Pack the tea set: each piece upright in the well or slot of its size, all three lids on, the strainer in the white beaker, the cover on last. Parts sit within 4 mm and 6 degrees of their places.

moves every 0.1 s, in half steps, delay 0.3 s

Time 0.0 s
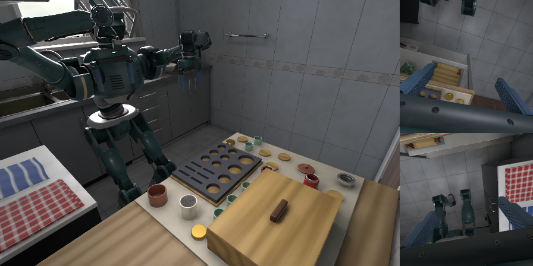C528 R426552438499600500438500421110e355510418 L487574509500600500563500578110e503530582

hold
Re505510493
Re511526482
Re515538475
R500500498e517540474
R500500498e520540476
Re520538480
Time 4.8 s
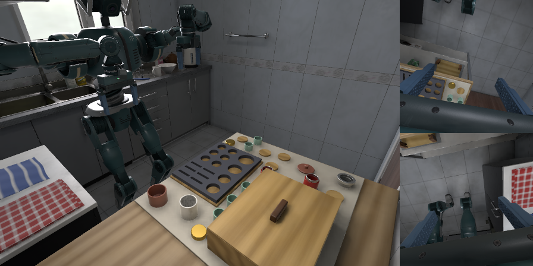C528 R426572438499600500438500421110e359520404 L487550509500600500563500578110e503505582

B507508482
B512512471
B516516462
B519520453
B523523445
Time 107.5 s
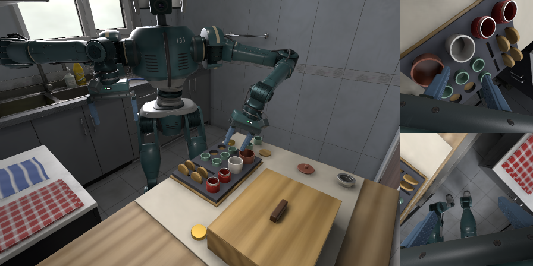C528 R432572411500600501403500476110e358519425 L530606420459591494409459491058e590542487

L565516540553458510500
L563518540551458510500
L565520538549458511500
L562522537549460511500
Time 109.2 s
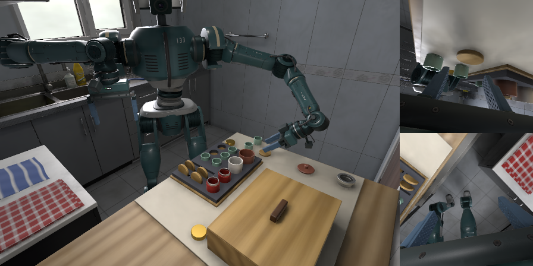C528 R432572411500600501403500476110e358519425 L565621442429564530462501408061e589549490

L500512500
hold
L500502500500500500482
hold
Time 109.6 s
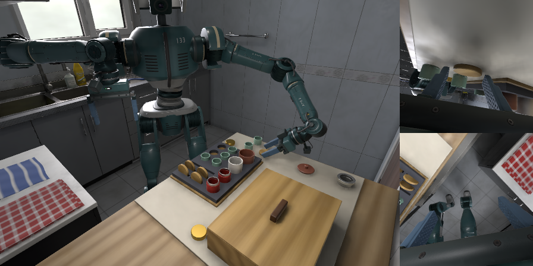C528 R432572411500600501403500476110e358519425 L564627442430564530462501408061e588552488

hold
hold
L500496500
L498474498498502498493
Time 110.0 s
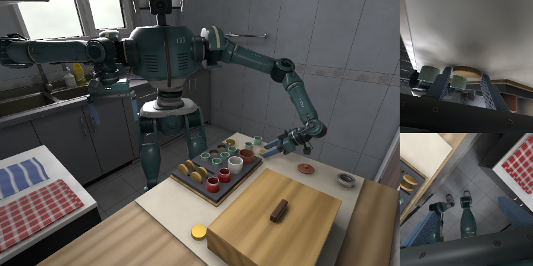C528 R432572411500600501403500476110e358519425 L564627442429564530462501408049e588552488

L491450496491506498504
L475440489479518496500
L459442480466530493500
L450452473455538491500
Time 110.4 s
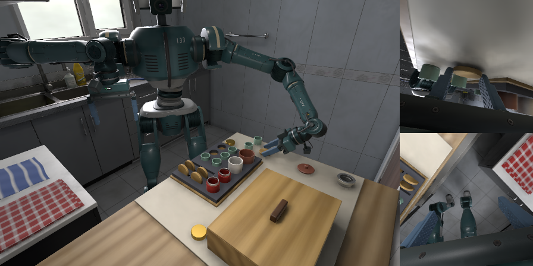C528 R432572411500600501403500476110e358519425 L564625442430565530461501408048e589551489

L447464472453540491500
L445472468451542491500e504478499
L442480467451540489500
L440484467449542490500
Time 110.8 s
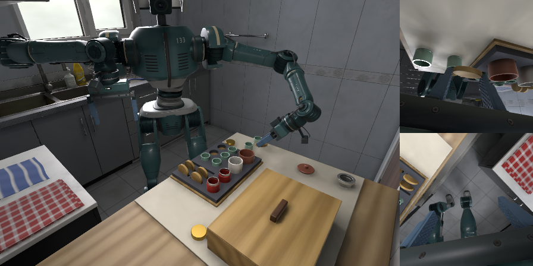C528 R432572411500600501403500476110e358519425 L555612437442577525440479423048e592543494

L442486467447542490500
L442490465449542490500
L440492463449542490500
L438494463449544490500
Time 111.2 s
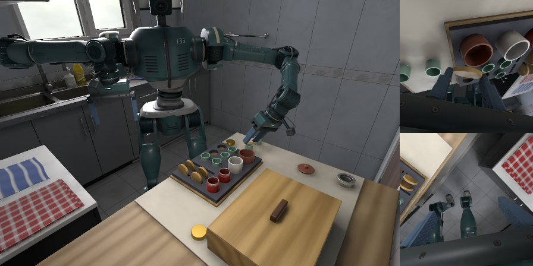C528 R432572411500600501403500476110e358519425 L544608431453587512420463453048e592540493

L438496465449542490500
L438498463447542490500
L438502463447544490500
L438506463449544490500
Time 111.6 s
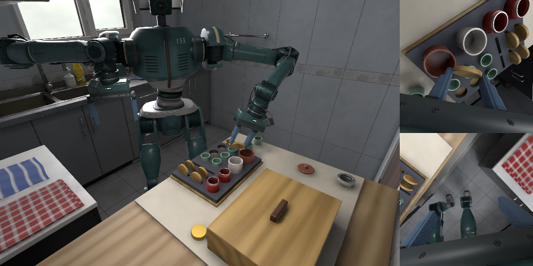C528 R432572411500600501403500476110e358519425 L531606422461592491408461498048e591541491

L438510463449542490500
L438518465451540489500
L446530472457534490500e483528477
L466540482473522495500
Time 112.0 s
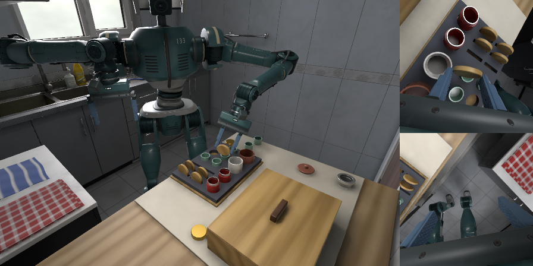C528 R432572411500600501403500476110e358519425 L517606414462587468412476541048e589544486

L488542492487510498500
L500528498
hold
L500500500
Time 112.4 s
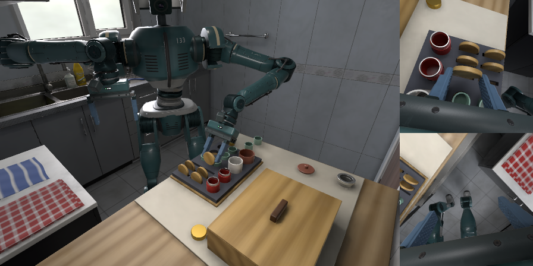C528 R432572411500600501403500476110e358519425 L505611408457577453425498566048e585550481

hold
hold
L500504500
L500506498
L500508498500498500500
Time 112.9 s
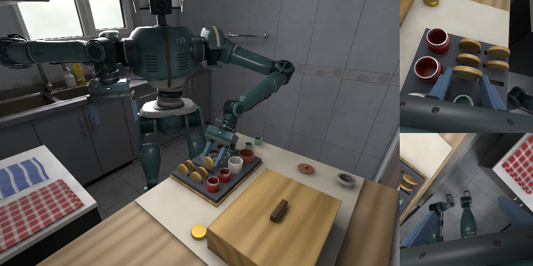C528 R432572411500600501403500476110e358519425 L505615408457576452426500567048e585552481

L500510500
L500510500
L500510500
L500512500
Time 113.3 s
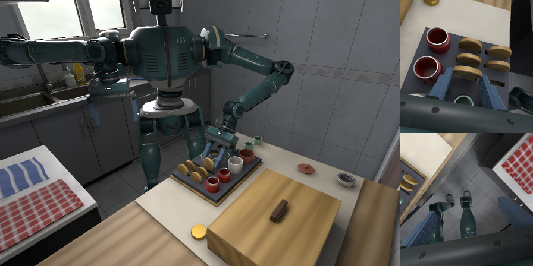C528 R432572411500600501403500476110e358519425 L505616408457576452425500567048e584553480

L502512500
L500500500
hold
hold
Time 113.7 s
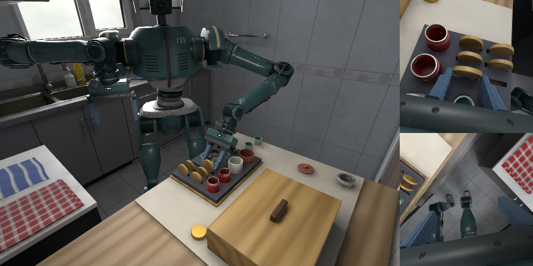C528 R432572411500600501403500476110e358519425 L505618408457576451425500567048e584554481

hold
hold
hold
hold
L500496500
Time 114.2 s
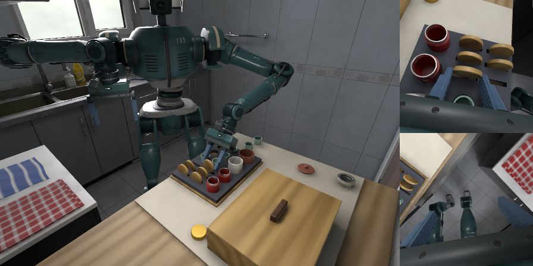C528 R432572411500600501403500476110e358519425 L505618408457576452425500567048e584554480

L500494500
L502496500502502498500
hold
L500502500
hold
L500506500
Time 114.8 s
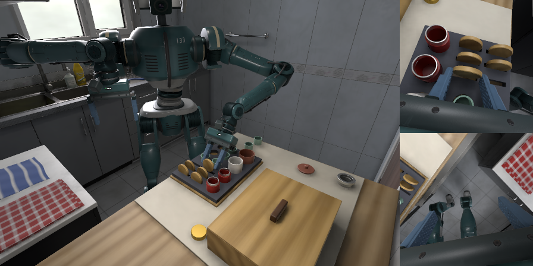C528 R432572411500600501403500476110e358519425 L505617408457577453426500567048e584553480

L500510500
L500512500
L500510500
L500510500
